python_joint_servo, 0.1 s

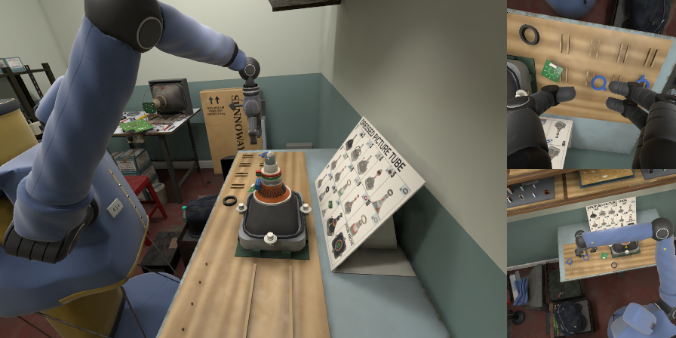R joints 144 7 -119 95 -66 52 98, 682 95 171, -1 -1 -100, 22 97 -1, 50, tips 0 -36 160, 15 36 162, -15 35 161. Torso joints 330. Base. Camera 546 -787 522, 12 87 -48, 98 -18 -8
arm.servo_j([2.516, 0.114, -2.072, 1.655, -1.144, 0.906, 1.716])
arm.gripper.move(0.050)
arm.move_thumb(0.000, -0.036, 0.160)
arm.move_index(0.015, 0.036, 0.162)
arm.move_middle(-0.015, 0.035, 0.161)
torso.move(0.330)
base.move(0.000, 0.000, 0.000)

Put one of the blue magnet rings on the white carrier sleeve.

arm.servo_j([2.462, 0.029, -2.077, 1.563, -1.111, 0.892, 1.710])
arm.gripper.move(0.049)
arm.move_middle(-0.015, 0.036, 0.161)
